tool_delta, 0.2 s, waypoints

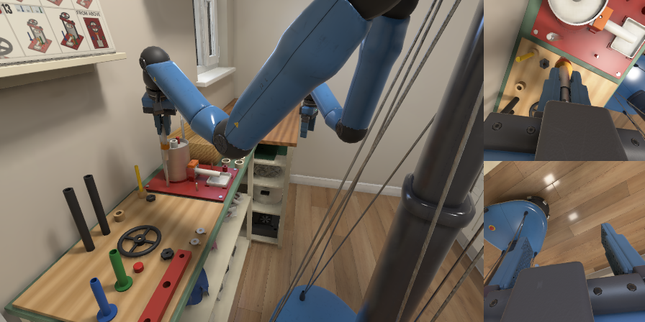R 309 415 1089, 0 100 0, 53 0 85, 94. L -253 290 766, -10 97 24, 100 9 4, 15. Base. Camera 557, 0 47 88, 100 -1 0

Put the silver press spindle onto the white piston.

R500500500 L559513489496499500485 B500500500
